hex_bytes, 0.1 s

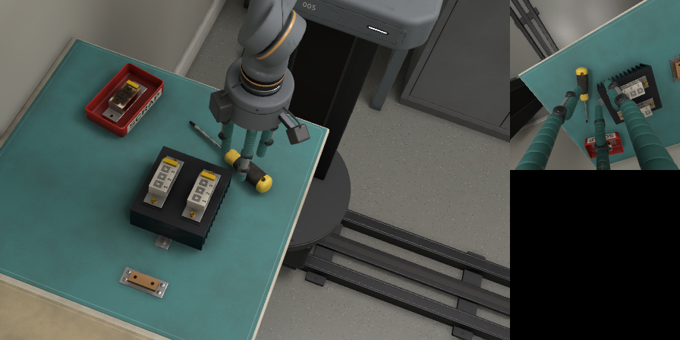R 113 959 658, 0 100 0, -6 0 -100, 54. Base. Camera 1915, 11 83 55, 99 -14 0

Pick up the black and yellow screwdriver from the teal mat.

8248018087FE7FF5E4945800800800
